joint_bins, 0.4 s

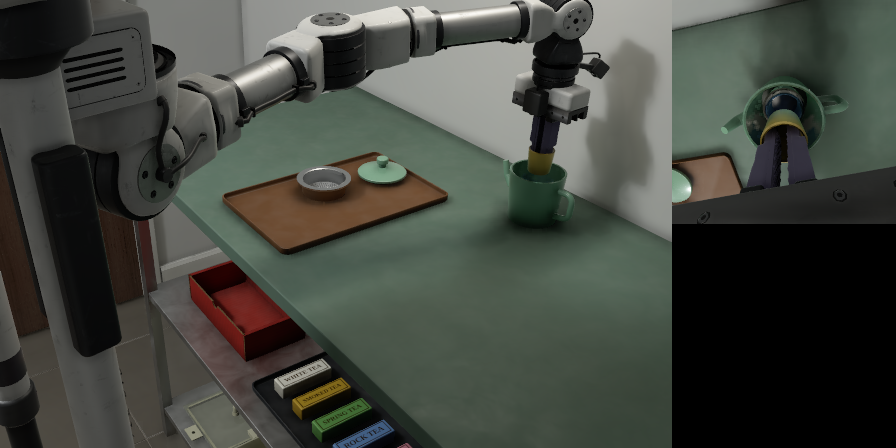R joints -17 94 90 45 87 93 -22, 928 -62 120, 0 1 -100, -9 -100 -1, 8. Torso joints 633. Base. Camera -69 -677 628, 58 65 -50, 75 -66 1

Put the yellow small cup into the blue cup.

126 116 133 133 133 116 126 23 128 128 128 128
